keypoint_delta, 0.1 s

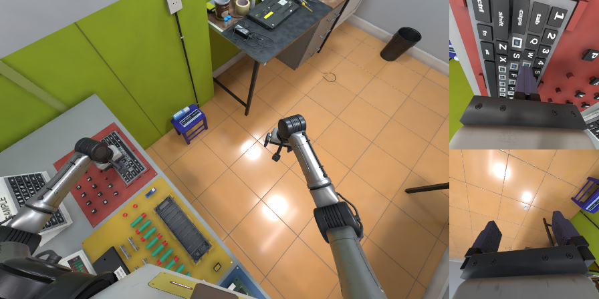R 238 716 299, 0 100 0, -97 0 26, 94. L -478 751 225, 0 100 0, -72 0 -69, 0. Camera 773, 0 93 36, 100 0 0

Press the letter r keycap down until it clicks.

R501499500 L500498498496501497503501504
